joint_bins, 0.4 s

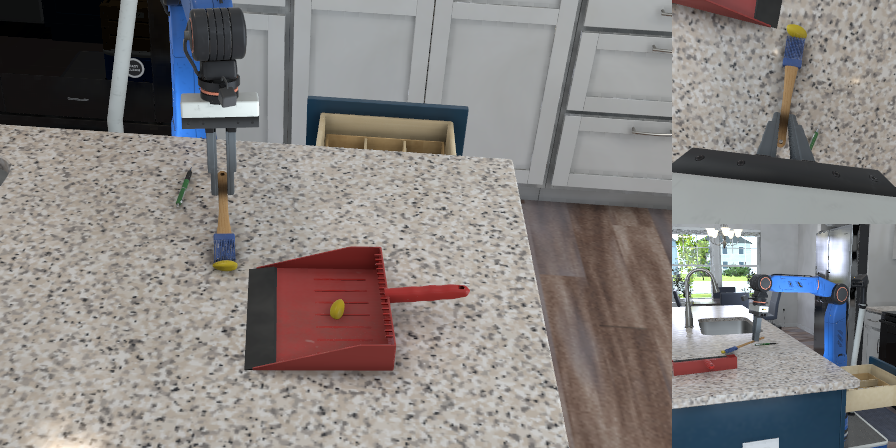R joints 73 -4 91 0 86 6, 420 -575 971, 3 -12 -99, -98 -18 -1, 16. Camera 660 -1980 1849, -2 83 -56, 100 6 5

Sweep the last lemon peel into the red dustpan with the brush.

146 134 122 137 129 66 1
